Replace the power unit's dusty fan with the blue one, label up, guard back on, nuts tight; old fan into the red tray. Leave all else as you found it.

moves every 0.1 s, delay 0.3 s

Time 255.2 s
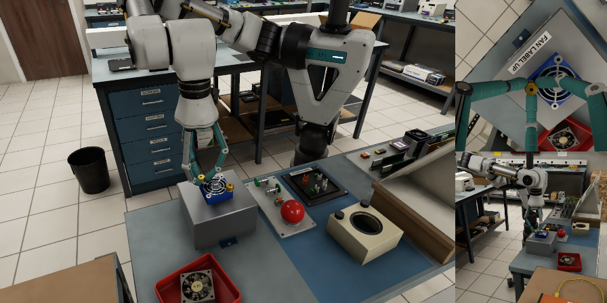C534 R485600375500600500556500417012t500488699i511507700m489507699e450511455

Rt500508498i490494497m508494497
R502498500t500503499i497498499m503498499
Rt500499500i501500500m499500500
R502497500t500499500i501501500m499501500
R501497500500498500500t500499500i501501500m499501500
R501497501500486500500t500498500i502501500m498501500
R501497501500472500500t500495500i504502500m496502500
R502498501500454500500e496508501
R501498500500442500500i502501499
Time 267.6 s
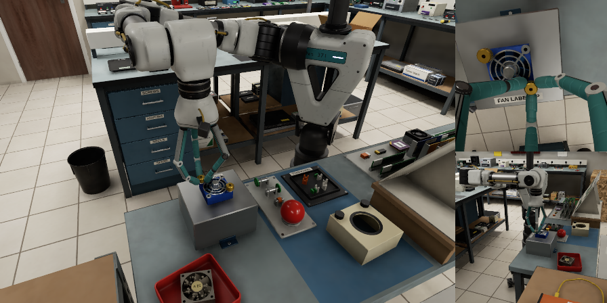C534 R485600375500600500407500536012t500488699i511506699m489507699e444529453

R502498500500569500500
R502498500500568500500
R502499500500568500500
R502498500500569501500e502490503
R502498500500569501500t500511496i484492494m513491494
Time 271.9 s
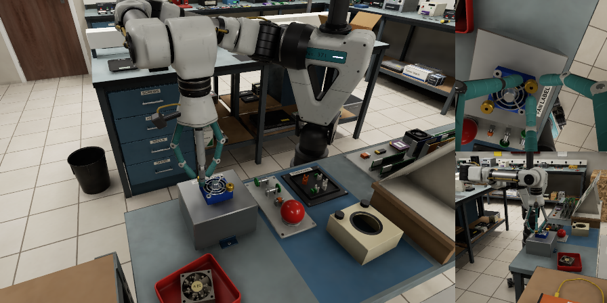C534 R485599375500600501472499596026t500481700i516510700m483510700e445525453

R501499500500431500500e498509501
R501499500500431500500
R502498500500432500500
R502499500500432500500e498508500
R502499500501432500500
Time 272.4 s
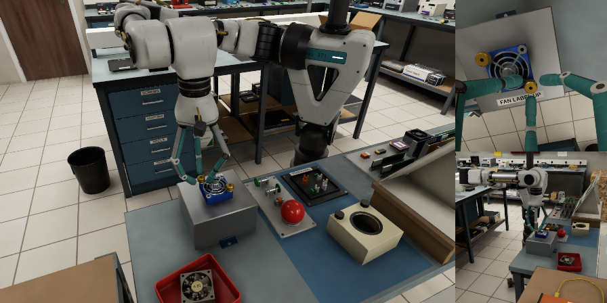C534 R485599375500600500403500525026t500481700i516510700m483510700e444529453

R502499501500431500500
R502499501500431500500e499506499
R501500501500431500500
R501500500500433500500t500503500i497498500m503499500
R501501500500440500500t500505500i495497500m504498500
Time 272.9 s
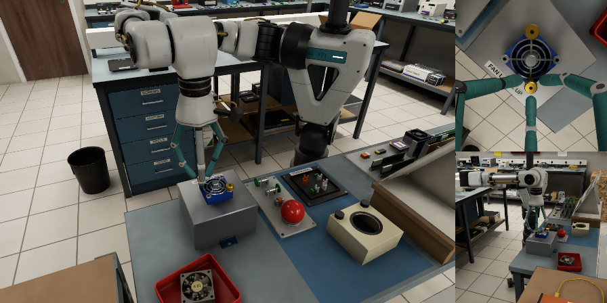C534 R485599375500600500429500430026t500481700i516510700m483510700e444532452

R501501500500454500500t500505500i495497500m504498500
R501501501500483500500t500505500i495497500m504497500e500501500
R502500500500512501500t500505500i499499500m504497500
R502499500500539501500t500500499m501500500
R502500500500555500500t500507497i489494496m508495497
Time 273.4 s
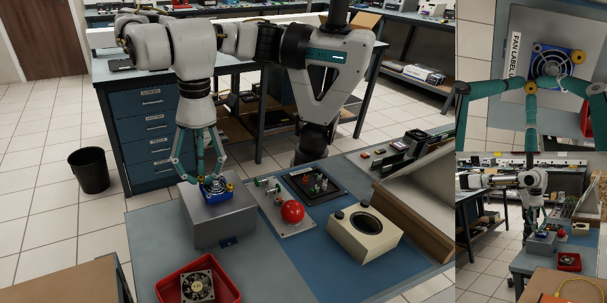C534 R485600375500600500508500400016t500485700i512507700m487508699e443535452

R501499500500563500500t500513495i482490492m514491493e500496502
R501499500500565500500t500514495i482491492m515490493
R502499500500566500500t500515495i481490492m517489493
R502499501500566500500t500516494i479489491m519488491e500494503
R501498501499566501500t500518494i477487490m522487490
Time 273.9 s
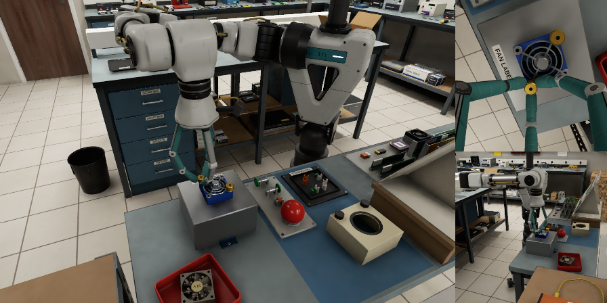C534 R485600375500600500446500416012t500487699i511506700m489507699e443533452

R501498500500566501500
R501498500500566500500
R501499500500566500500e500494503
R501498501499566500500t500512496i484491493m515490493
R502498500499566501500t500513496i483490493m516490493
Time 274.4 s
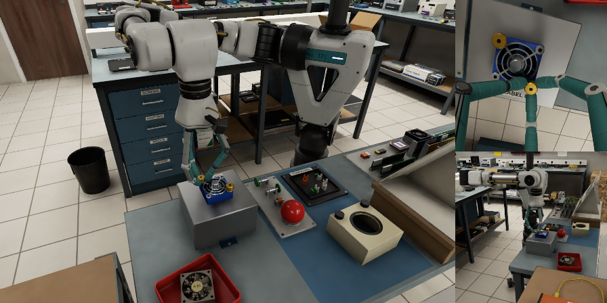C534 R485600375500600500400500499012t500488699i510506699m489507699e444530453

R502499500500566501500t500512496i484491493m515490493
R502499500500566500500t500513496i483490493m516490493e502491502
R502498500500566500500t500512496i484491493m515490493
R501498501500566500500
R502498500500566500500
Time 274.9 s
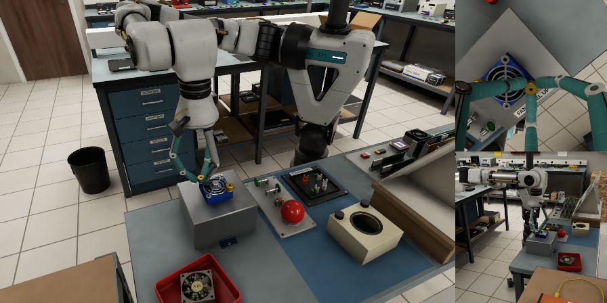C534 R485600375500600500445500583012t500488699i510506699m489507699e444528453

R501498500500566501500
R502498500500566501500e502491502
R502498500500565501500
R501498500499559500500
R501499501499552500500
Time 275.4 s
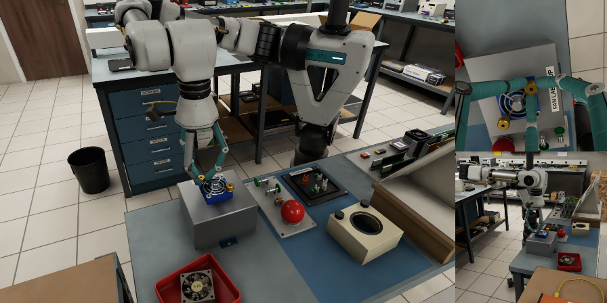C534 R485600375500600501548500587012t500488699i511506699m489507699e446523454

R501498501500543500500i481492493m513489494
R501498501500535500500
R502498500500526500500i481493493m513487494
R502498500500519500500e501495502
R502498500500512500500t500513496i479495493m513484493
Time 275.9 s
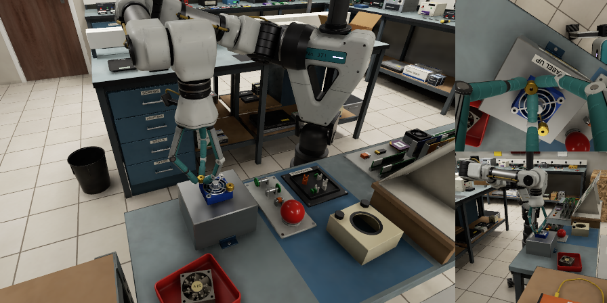C534 R485600375500600500594500535012t500488699i511505699m490508699e446521454

Rt500515495i477493491m515482492
Rt500516494i475492490m517481490
Rt500517494i474492490m519481490
hold
Rt500513496i480494493m515487493
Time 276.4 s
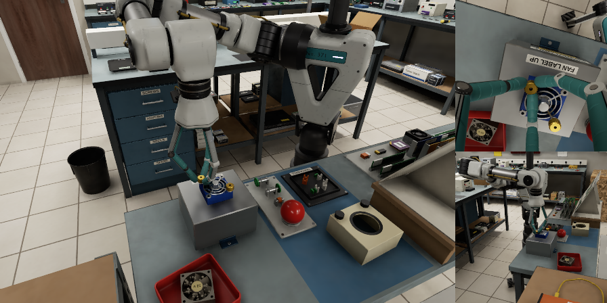C534 R485600375500600500599500513012t500488699i511505700m489507699e447519454

Rt500504499i493498498m505496498
Rt500499500i501500500m500501500
R501498500t500499500i501500500m499501500
R501498500t500499500i501501500m498500500
R501497500t500498500i501501500m498501500
R502496500t500495500i505504499m495502500
R502492500t500492500i507505499m493503500
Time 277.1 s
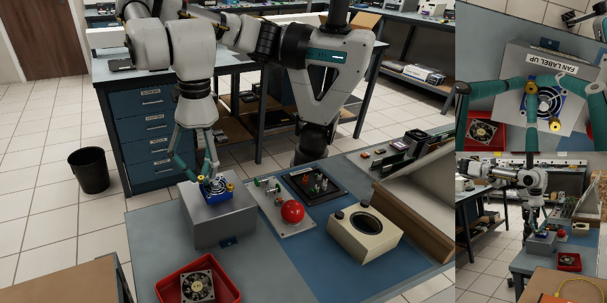C534 R485600375500600500599500513016t500486699i513506700m488508699e447519455

R502486501500500501500t500499500i501502500m499500500
R502473502498500501500t500496500i503503500m496502500
R503462505496500502500t500491500i507505500m492505500
R506455510491500504500t500485500i512507500m487508500
R508453516486500507500t500484500i514508500m486508500
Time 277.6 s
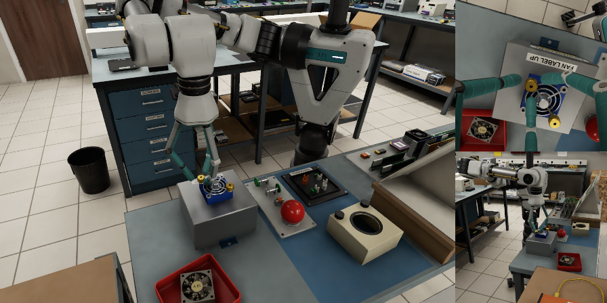C534 R485598375500600500599500513029t500479699i519510699m482510699e447518455

R510453520482500508500t500489500i510506500m490506500
R510455521480500509500
R510461519482500508500m498501500
R509467516484500507500e499492537
R507476512489500505500
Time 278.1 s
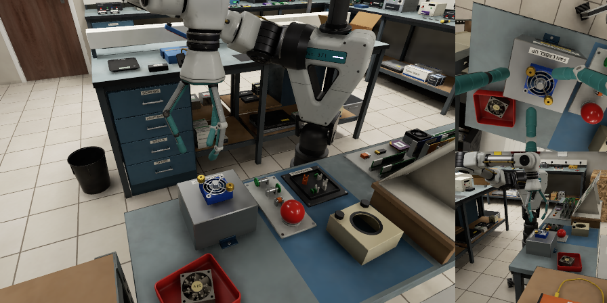C534 R487580378493599485599509512066t500460699i534520700m466520699e447511466

R505482508492500503500
R503490505
hold
R502498500
hold
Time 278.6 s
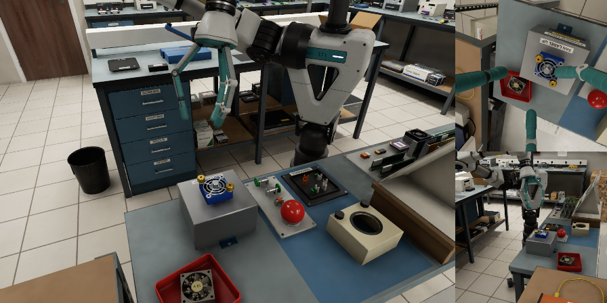C534 R489566383485592463598520509070t500459699i535521700m464521699e447507480

R502499500
hold
hold
hold
R501500501
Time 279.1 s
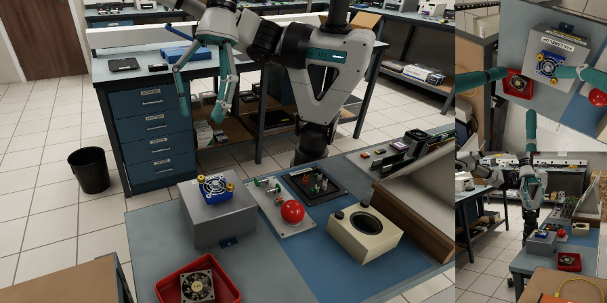C534 R489565384484591462598520509070t500459699i535521700m464521699e447507481

hold
hold
hold
hold
hold
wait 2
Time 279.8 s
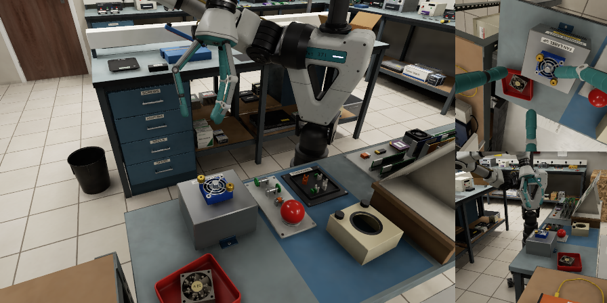C534 R489565384484591462598520509070t500459699i535521700m464521699e446507481

hold
hold
hold
hold
hold
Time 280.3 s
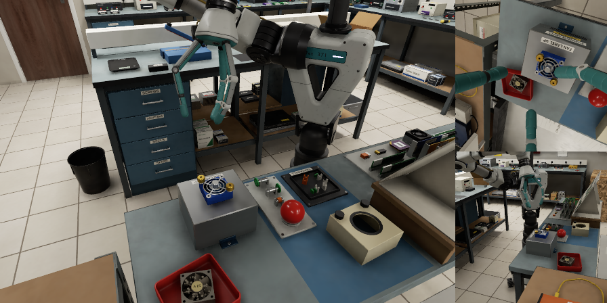C534 R489565384484591462598520509070t500459699i535521700m464521699e446507481

done
